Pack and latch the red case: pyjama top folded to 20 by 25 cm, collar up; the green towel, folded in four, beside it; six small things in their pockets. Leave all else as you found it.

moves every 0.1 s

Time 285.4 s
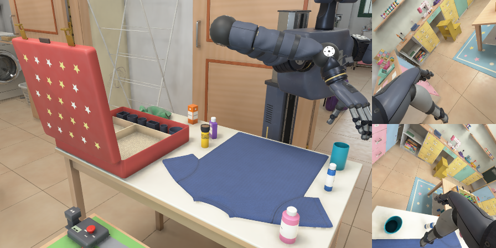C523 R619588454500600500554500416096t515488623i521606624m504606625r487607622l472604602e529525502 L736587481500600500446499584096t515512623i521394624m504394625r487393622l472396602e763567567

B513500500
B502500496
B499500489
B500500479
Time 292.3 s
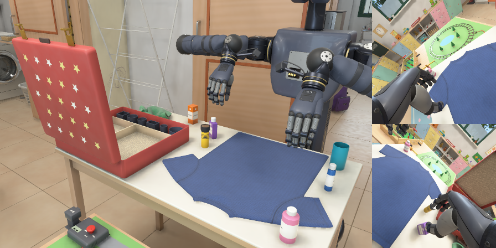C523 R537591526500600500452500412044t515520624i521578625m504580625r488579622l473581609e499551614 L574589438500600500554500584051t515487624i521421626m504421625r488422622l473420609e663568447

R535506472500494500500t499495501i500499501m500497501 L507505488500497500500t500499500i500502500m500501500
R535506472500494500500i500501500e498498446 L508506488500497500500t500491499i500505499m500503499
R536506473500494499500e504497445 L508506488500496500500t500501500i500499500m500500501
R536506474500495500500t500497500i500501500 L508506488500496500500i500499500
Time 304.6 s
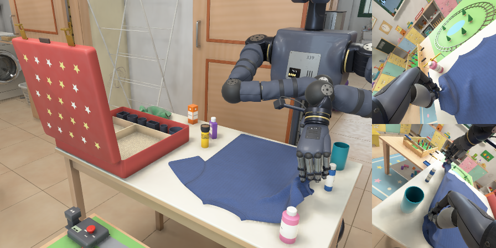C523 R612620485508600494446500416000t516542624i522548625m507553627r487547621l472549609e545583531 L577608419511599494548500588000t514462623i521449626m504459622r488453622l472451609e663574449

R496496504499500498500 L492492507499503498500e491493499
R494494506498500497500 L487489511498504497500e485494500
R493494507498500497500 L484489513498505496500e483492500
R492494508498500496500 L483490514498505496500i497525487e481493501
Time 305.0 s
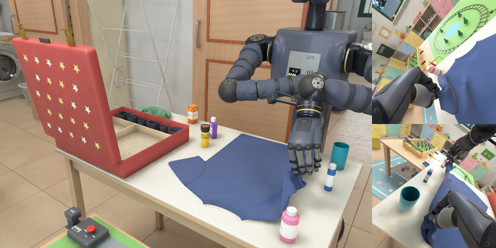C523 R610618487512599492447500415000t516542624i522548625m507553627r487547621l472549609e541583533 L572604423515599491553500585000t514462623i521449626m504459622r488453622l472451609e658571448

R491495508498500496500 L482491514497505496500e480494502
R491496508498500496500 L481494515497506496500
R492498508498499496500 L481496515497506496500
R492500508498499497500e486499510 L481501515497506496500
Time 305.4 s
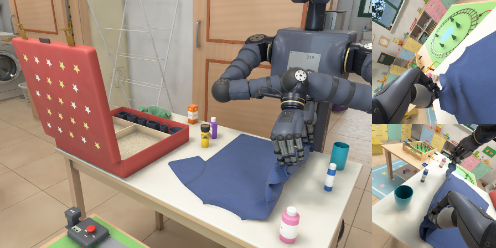C523 R607616491518598489447500415000t516542624i522548625m507553627r487547621l472549609e535584538 L564601429519597485560500580000t514461623i522449626m504459622r488453622l472451609e649569450

R491501508498500497500 L481504515497506497500
R491502507498500497500 L482506514497506497500
R491503507498500497500 L482507514497506497500
R491503507499500497500 L482509514497506497500
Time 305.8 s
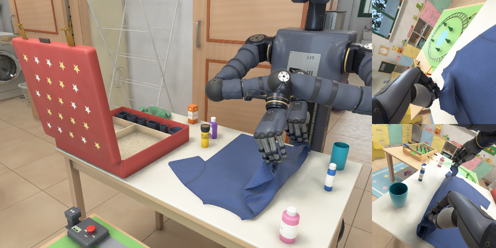C523 R603617494522597486447500415000t516542624i522548625m507553627r487547621l472549609e529585543 L556603435523595479567500574000t514461623i522449626m504459622r488453622l472451609e641569452

R492504507499500497500 L483511514497505497500
R493504507498500497500 L483512514497506497500
R493504507498500497500 L484513513497506497500
R492504507498500498500 L485514513497506497500
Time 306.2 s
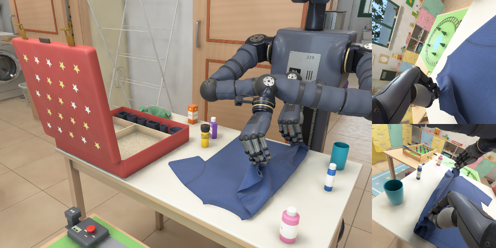C523 R600618497527595484447500415000t516542624i522548625m507553627r487547621l472549609e524587549 L549608440525593473573500568000t514461623i522449626m504459622r488453622l472451609e634571455

R493505506498500498500 L485515513497505497500e485502508
R494506506499500497500 L486516511497505498500
R495506505499500497500 L487516510497505498500
R495507505499500498500 L488518510497505498500
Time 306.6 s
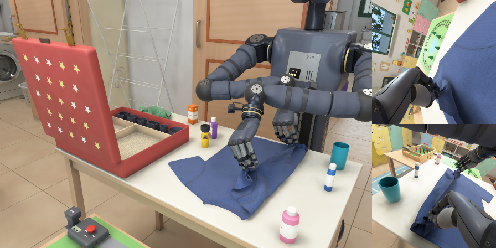C523 R597620499530594482447501415000t516542624i522548625m507553627r487547621l472549609e520589555 L543614444527591467578500563000t514461623i522449626m504459622r488453622l472451609e628573459

R496506504499500498500 L488518510497505498500
R496505503 L492515507497504498500
R498503502499500499500 L495509504498503499500
R499502501 L498505502
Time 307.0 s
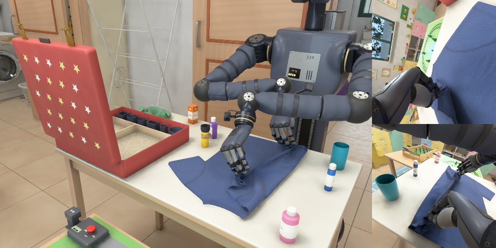C523 R595623500532593481447500415000t516542624i522548625m507553627r487547621l472549609e518591559 L539621448527588461582500558000t514461623i522449626m504459622r488453622l472451609e624575462

hold
hold
hold
hold
L503499498
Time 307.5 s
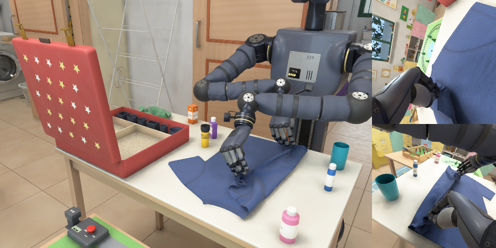C523 R595623500532593480447500415000t516542624i522548625m507553627r487547621l472549609e518591559 L539622448527588461582500557000t514461623i522449626m504459622r488453622l472451609e624576462

R501500500 L505499496500499500500
R502501500 L507500494500498500500
R502503501 L509501493500497500500
R502504501500501501500e502499496 L509501493500496500500
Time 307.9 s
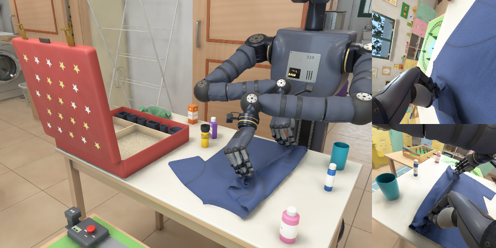C523 R596624501532593480447500415000t516542624i522548625m507553627r487547621l472549609e518591559 L542622445528588462580500560000t514461623i522449626m504459622r488453622l472451609e627576460

R502504501 L508502494500496500500
R502503501501500502500 L507505494500496500500
R502503501502500502500 L506508495500496500500
R501503500 L504507497500497500500
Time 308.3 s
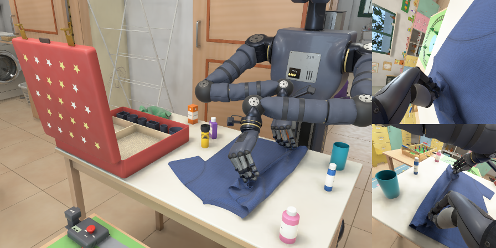C523 R597625501530594481447500416000t516542624i522548625m507553627r487547621l472549609e520591557 L545624443530588464576500565000t514461623i522449626m504459622r488453622l472451609e628577460

R501502501501500501500 L502505498
R501501501 L501503499500499500500
hold
hold
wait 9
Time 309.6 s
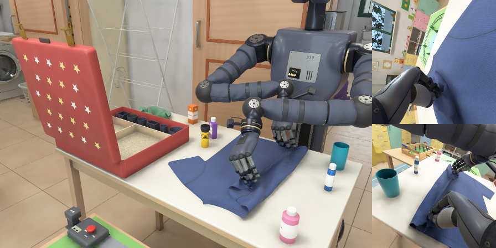C523 R597626501529594482447500415000t516542624i522548625m507553627r487547621l472549609e520591557 L545625443531588465575500566000t514461623i522449626m504459622r488453622l472451609e628578460

L502493499501499500500e501493497
L503485497502498501500
L506478494503497503500
L508475492504497504500
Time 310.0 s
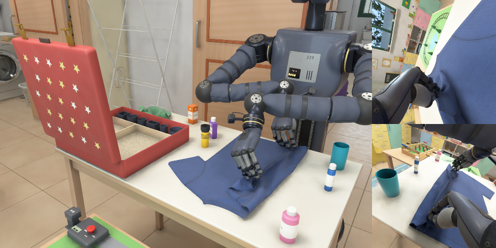C523 R597626501529594482447500415000t516542624i522548625m507553627r487547621l472549609e520591557 L546621442530589467574500567000t514461623i522449626m504459622r488453622l472451609e630575458

L511474489504496504500
L512476488505496504500
L514478487505495504500
L516480486504494505500
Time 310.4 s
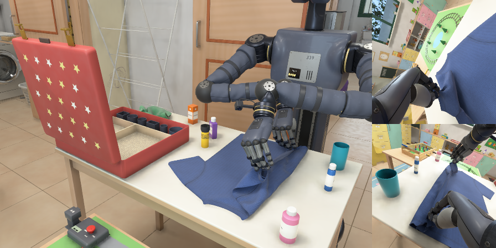C523 R597626501529594482447500415000t516542624i522548625m507553627r487547621l472549609e520591557 L552610437526594476569500572000t514461623i522449626m504459622r488453622l472451609e636572454

L518483484504493505500
L519486482505493505500
L520491481505493505500e521495492
L521496481504494505500
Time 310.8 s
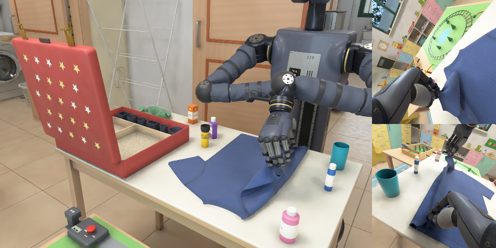C523 R597626501529594482447500416000t516542624i522548625m507553627r487547621l472549609e520591557 L560604430520597485562500579000t514461623i522449626m504459622r488453622l472451609e645570451

L521500481503494504500
L521504481503495504500
L516505485502496503500
L510504490
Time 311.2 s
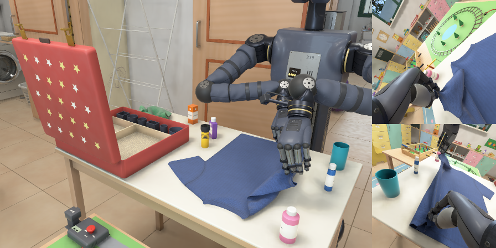C523 R597626501529594482446500416000t515542624i522548625m507554628r487547621l472549609e520591557 L568605423515598490556500583000t514461623i522449626m504459622r488453622l472451609e654571449

L504503496500499501500
L501501499
hold
hold
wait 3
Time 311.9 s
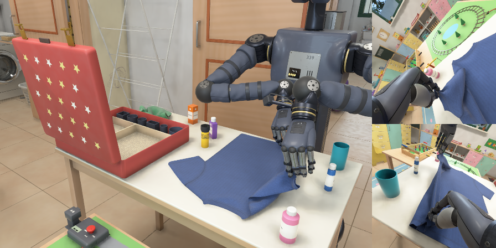C523 R597626501529594482446500416000t515542624i522548625m507554628r487547621l472549609e520591557 L569606422514599491555500584000t514461623i522449626m504459622r488453622l472451609e656572449

R501500502500499500500 L496500505499501498500
R503499503 L492500511498502497500
R503498504500498500500 L488499517497503497500
R504498504500498500500 L486499521497503496500
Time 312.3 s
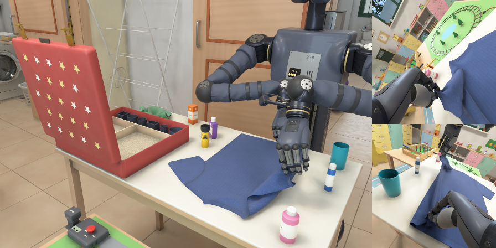C523 R598625502529594482448500415000t515542624i522548625m507554628r487547621l472549609e520591557 L567606426517598488557500582000t514461623i522449626m504459622r488453622l472451609e653572449

R504498504500498500500 L484500522496504495500
R504498504500498500500 L484501522496504495500
R503499504500497500500 L485503521496505495500
R502499504 L485506521496506495500e482497505
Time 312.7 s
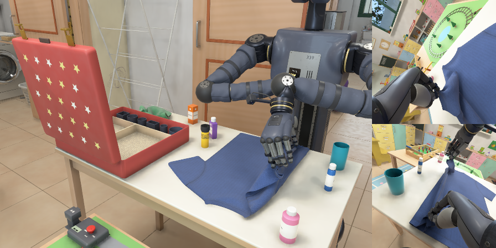C523 R599625503530594483451500413000t515542624i522548625m507554628r487547621l472549609e520591556 L560606435523595481562500579000t514461623i522449626m504459622r488453622l472451609e644572452

R501499504500498500500 L485509520496506496500
R501500504500498500500 L485511518496505496500
R502500504500498500500 L486514517497505496500
R502500504500498500500 L486515517497506496500
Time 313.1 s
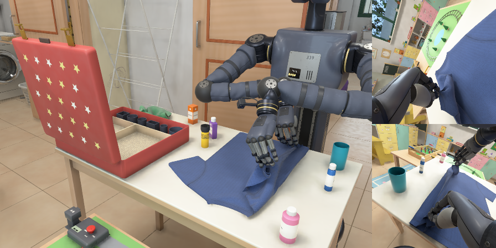C523 R599625505530594484453500412000t515542624i522548625m507554628r487547621l472549609e520591557 L555610442527593475567500574000t514461623i522449626m504459622r488453622l472451609e636572454

R501500503500498500500 L487516516496506496500
R501501504500498500500 L487516515495505496500
R501501504500497500500 L488518513495504496500
R500502504 L489519512496503496500
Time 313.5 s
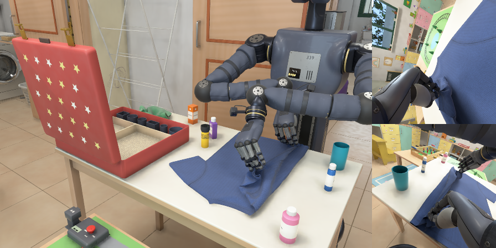C523 R600625506530594485457499410000t515542624i522548625m507554628r487547621l472549609e519591558 L549618449531589466574500568000t514461623i522449626m504459622r488453622l472451609e629575459

L492515509497503497500
R500501502500499499500 L495510505
R500501501 L498505502499501500500
hold
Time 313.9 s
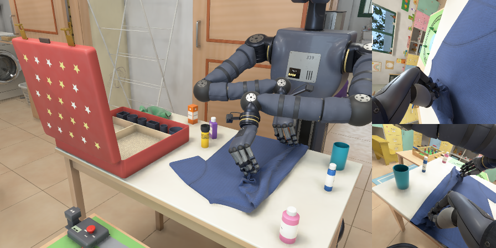C523 R600625507531594485458500409000t515542624i522548625m507554628r487547621l472549609e518591560 L546623451533587462575500566000t514461623i522449626m504459622r488453622l472451609e626577461

hold
hold
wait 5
R499500500 L499500499500500499500
R496500501 L498501498
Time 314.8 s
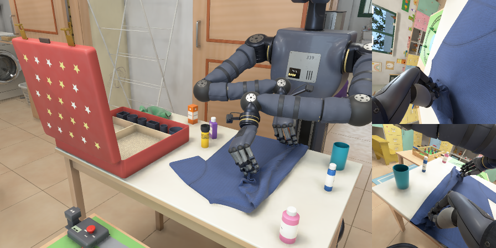C523 R600625507531594485458500409000t515542624i522548625m507554628r487547621l472549609e518591560 L546623451533586462576500566000t514461623i522449626m504459622r488453622l472451609e626577461

R494500502500499501500 L497502498
R492500502 L497502497
R492500501501499500500 L497502497
R492500501e492492507 L496502497
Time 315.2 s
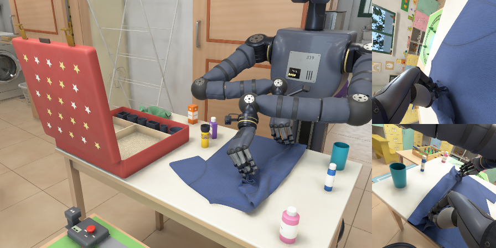C523 R597626508531594486459500409000t515542624i522548625m507554628r487547621l472549609e515590563 L545624450533586462576500566000t514461623i522449626m504459622r488453622l472451609e625577462

R492501501500499500500 L496502497
R493501502500498500500 L496502497
R494500502 L497502498
R496500501 L498501498
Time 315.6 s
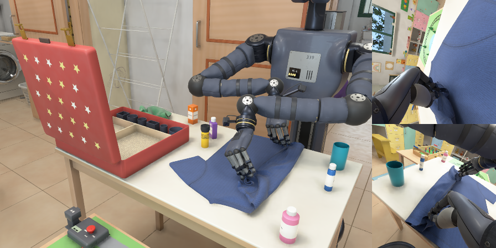C523 R593626509531594487461500408000t515542624i522548625m507554628r487547621l472549609e512587566 L543625449533586462576500566000t514461623i522449626m504459622r488453622l472451609e624577463

R498500500
hold
hold
Lt505466482
Rt504531484i497484492m498487493r500503501l500502500 L500500500501500500500t505470486i497521490m501502499r500498500l500497500
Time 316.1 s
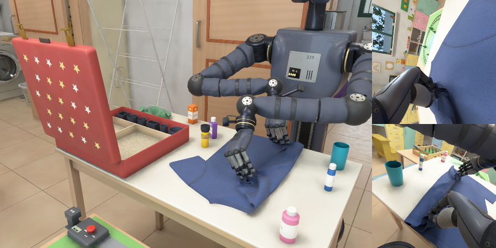C523 R593626509531594487461500408000t515542624i522548625m507554628r487547621l472549609e512587567 L543625448533586462576500565000t514461623i522449626m504459622r488453622l472451609e624577463

Rt502512494i499499498m498499497r499511501l499510501 Lt502488495i499504497m500489503r499489501l499490501
Rt500489500i500516501m498510498r499517501l499517501 Lt501509501i499488499m499481503r500485500l499483501
Rt501482501i500519501m500510497r500518500l500519500 Lt500516501i499484499m499473504r500484500l500483500
Rt501478501i501520501m499515498r501511499l501511499 Lt501519502i499483499m500477502r501490499
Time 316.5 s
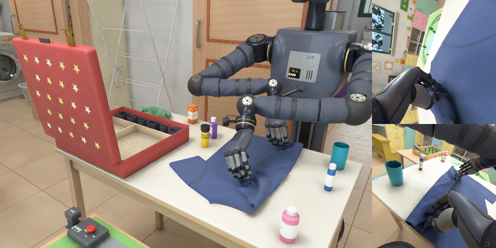C523 R593626509531594487461500408016t515532624i522563626m504562625r487564622l471567610e512587567 L543625448533587463576499565018t515469624i521436625m504436626r487437622l472434610e624577463

Rt500487501i499510500m500509500r501507499l501506499 Lt500512501i500490500m500488500r500492500l501493499
Rt500496500m500505501l501503499 Lt500503500i500497500m500498499r500495500l501496499
Li500501500
Lm500502500
Rl500501500
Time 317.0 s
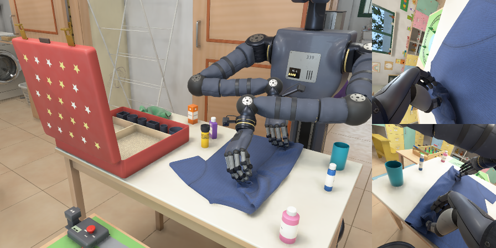C523 R593626509531594487461500408030t515524624i521569625m504569625r488569621l472571609e512587567 L543625448533587463576499565030t515476624i521431625m504431625r487431622l473429609e624577463

hold
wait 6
R498492502500500501500t500496500i500504500m500504500r500505500l500504500 L496492503500500501500t500504500i500496500m500496500r500496500l500496500
R494483504500500502500 L492483507501500502500e493490501
R488475506501500504500 L492474507503500503500e496486498
